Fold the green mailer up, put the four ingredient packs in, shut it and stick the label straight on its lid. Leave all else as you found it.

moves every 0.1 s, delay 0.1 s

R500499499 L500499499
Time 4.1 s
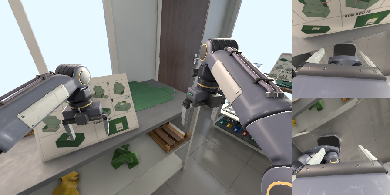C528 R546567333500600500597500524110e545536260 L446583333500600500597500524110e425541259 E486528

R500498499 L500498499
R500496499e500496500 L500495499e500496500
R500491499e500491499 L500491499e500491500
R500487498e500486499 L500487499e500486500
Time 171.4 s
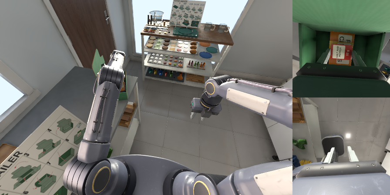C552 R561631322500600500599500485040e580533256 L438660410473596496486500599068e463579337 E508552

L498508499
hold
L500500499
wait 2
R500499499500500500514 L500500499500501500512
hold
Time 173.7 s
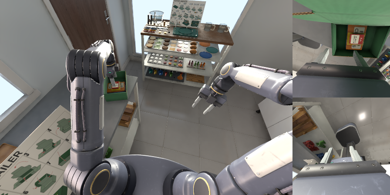C552 R567631335467593485579518441054e585540276 L447633388507600497493504600080e451547314 E508552

R505498513493513509500 L518466457499503480500
R505498514493514508500 L517465457499503480500
R505498514493514508500 L517465457499503481500
R506498514494513509500 L516466458499503481500
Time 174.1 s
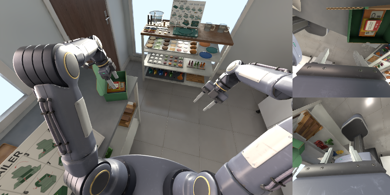C552 R569630341454587483565520427054e587543281 L454620373531595496497506600080e443538302 E508552

R505499511496510507500 L514472466499502485500
R502499505498505503500 L506486483499501492500
hold
hold
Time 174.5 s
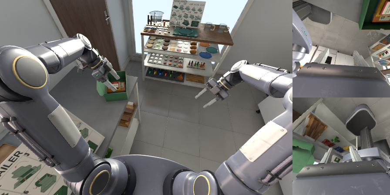C552 R571630346444582485553521417054e589547286 L459610361549587494501506600080e435534290 E508552

hold
hold
hold
R499499498
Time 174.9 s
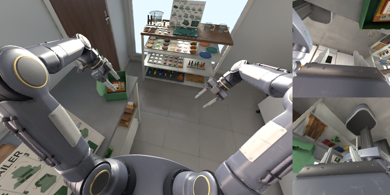C552 R571630346444582485553521417054e589547285 L459610361550587493502507600080e435534290 E508552

hold
R500499498
hold
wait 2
B501498503
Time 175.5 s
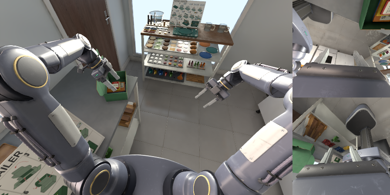C552 R571630345444582485553521417054e589547285 L459610361550587493501507600080e435534290 E508552

B503494508
R500500499 B506489513
B509484519
B511480525
